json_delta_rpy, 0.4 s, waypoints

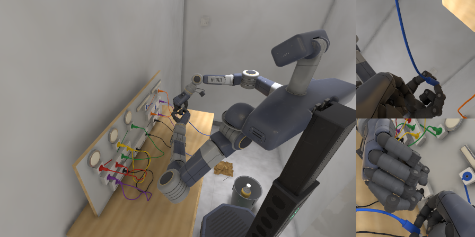R 564 136 191, 5 0 -100, 6 100 0, 2, tips 18 34 106, 19 57 108, 7 45 63, -10 43 56, -22 42 51. L 535 176 246, 98 -5 19, 6 100 0, 11, tips 17 -29 106, 17 -65 108, 6 -43 74, -10 -40 66, -21 -39 59. Base. Camera -244 697 878, 67 -45 -59, -55 -84 2

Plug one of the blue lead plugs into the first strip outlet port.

{"right": {"position": {"x": 0.0, "y": -0.3, "z": -0.3}, "rotation": {"roll": -0.1, "pitch": -0.1, "yaw": -0.1}, "grip": 0.00, "thumb": {"thumb_x": 0.7, "thumb_y": 3.5, "thumb_z": -1.4}, "index": {"index_x": 0.9, "index_y": -4.6, "index_z": -2.6}, "middle": {"middle_x": 0.0, "middle_y": -0.2, "middle_z": -0.1}, "ring": {"ring_x": -0.3, "ring_y": -0.3, "ring_z": -0.3}, "little": {"little_x": 0.5, "little_y": -0.4, "little_z": 0.8}}, "left": {"position": {"x": -0.1, "y": -39.8, "z": -28.3}, "rotation": {"roll": 0.3, "pitch": -0.2, "yaw": 0.5}, "thumb": {"thumb_x": 0.0, "thumb_y": 0.1, "thumb_z": 0.0}, "index": {"index_x": 0.2, "index_y": 0.7, "index_z": -0.1}, "middle": {"middle_x": -0.4, "middle_y": -0.3, "middle_z": -0.5}, "ring": {"ring_x": -0.1, "ring_y": -0.1, "ring_z": 0.3}, "little": {"little_x": 0.3, "little_y": 0.0, "little_z": -0.7}}}
